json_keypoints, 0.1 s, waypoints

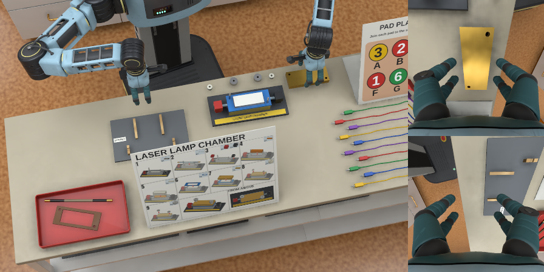R 350 -200 937, 0 0 -100, 98 -21 0, 70, tips 19 -43 131, 19 43 131, -19 43 131, -19 -43 131. L 452 355 844, 0 0 -100, -98 19 0, 67, tips 19 42 131, 19 -41 131, -19 -42 131, -19 42 131. Base. Camera 1239 -310 2625, -36 13 -92, 36 93 -1
{"right": {"points": [349.9, -199.6, 1057.4, 306.2, -190.0, 937.3, 394.2, -209.0, 937.6], "thumb": [18.5, -42.9, 130.7], "index": [18.6, 43.3, 131.1], "middle": [-18.6, 43.1, 131.0], "ring": [-18.6, -42.8, 131.0]}, "left": {"points": [451.9, 355.7, 963.6, 409.1, 363.8, 843.5, 494.8, 347.0, 843.6], "thumb": [18.8, 42.0, 130.6], "index": [18.6, -41.5, 131.0], "middle": [-18.6, -41.9, 131.0], "ring": [-18.6, 41.9, 131.0]}, "base": [0.0, 0.0, 0.000]}

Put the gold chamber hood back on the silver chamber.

{"right": {"points": [349.4, -199.0, 1057.6, 306.2, -189.4, 937.3, 394.3, -208.3, 937.9], "thumb": [18.5, -43.2, 130.7], "index": [18.6, 43.2, 131.0], "middle": [-18.6, 42.8, 131.0], "ring": [-18.6, -43.8, 131.0]}, "left": {"points": [451.3, 356.3, 938.7, 408.5, 363.7, 818.6, 494.4, 347.0, 818.8], "thumb": [18.8, 42.2, 130.6], "index": [18.6, -41.8, 131.0], "middle": [-18.6, -41.6, 130.9], "ring": [-18.6, 41.6, 130.9]}, "base": [0.6, -0.7, 0.001]}
